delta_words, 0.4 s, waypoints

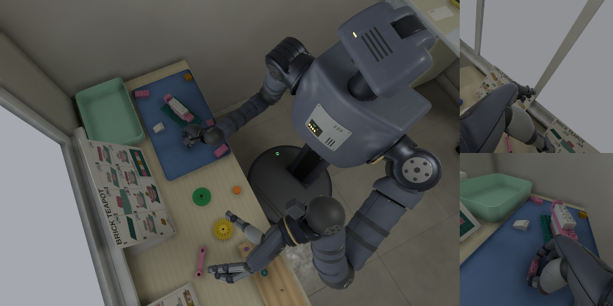R -197 1135 488, -40 90 -19, -43 0 90, 14, tips 15 26 124, 16 67 125, 7 43 69, -10 40 61, -21 39 55. L -17 619 31, -84 48 27, 29 -4 96, 96, tips 15 12 123, 21 -106 124, 4 -106 125, -13 -107 122, -28 -104 102. Base. Camera 1160, 0 93 36, 100 0 0

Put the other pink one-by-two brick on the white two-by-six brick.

R up 24 away 2 ccw 5 close 14t501515496i502486496m500500496r500500497l500501497 L right 0 B500500500
